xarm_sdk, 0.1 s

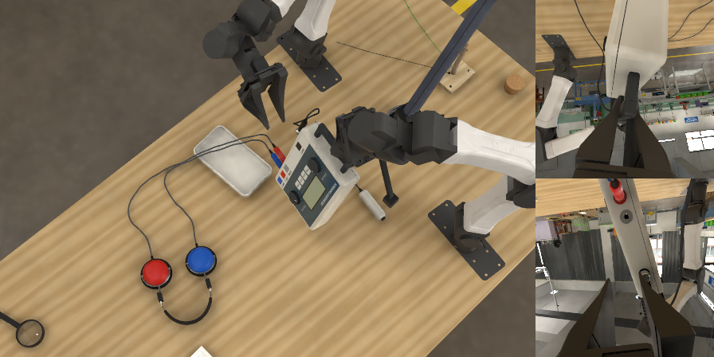R 308 -116 224, 10 97 -22, -99 8 -13, 36. L 271 44 303, 15 -74 -66, 96 -3 26, 12. Camera 732 447 1590, -23 -31 -92, -81 59 0
right.set_servo_cartesian([307.9, -115.8, 224.4, -149.4, 75.3, -64.7])
right.set_gripper_position(408)
left.set_servo_cartesian([270.8, 44.3, 302.9, 158.2, 45.1, 72.3])
left.set_gripper_position(134)

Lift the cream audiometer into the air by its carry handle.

right.set_servo_cartesian([306.8, -113.5, 222.7, -147.4, 74.1, -61.6])
left.set_servo_cartesian([270.7, 44.1, 302.9, 158.3, 45.2, 72.4])
left.set_gripper_position(21)
